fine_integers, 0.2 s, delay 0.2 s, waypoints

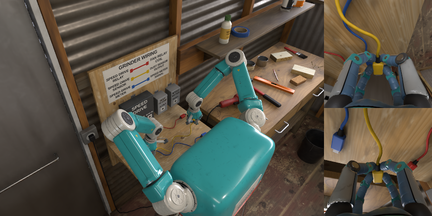R 366 -275 926, 8 -22 -97, 88 -45 17, 19, tips 0 -13 121, 13 0 121, 0 19 122, -20 0 122. L 382 100 924, 11 20 -97, -96 -23 -15, 19, tips 0 13 122, 13 0 122, 0 -19 123, -20 0 123. Base. Camera -213 553 1964, 52 -51 -68, -70 -72 -1
36633,-27482,92647,24903,15028,-668,1889,0,-1308,12115,1282,0,12143,0,1920,12213,-2013,0,12200,38223,9995,92419,-22994,17984,533,1878,0,1282,12163,1287,0,12178,0,-1936,12251,-1973,0,12265,0,0,0

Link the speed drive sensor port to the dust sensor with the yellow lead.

38290,-25424,94111,21130,19807,50,406,0,53,11315,-817,0,10841,0,-453,10866,388,0,10852,39575,4888,93642,-19177,21977,-204,454,0,-66,11388,-905,0,10770,0,574,10807,605,0,10804,5,0,-1
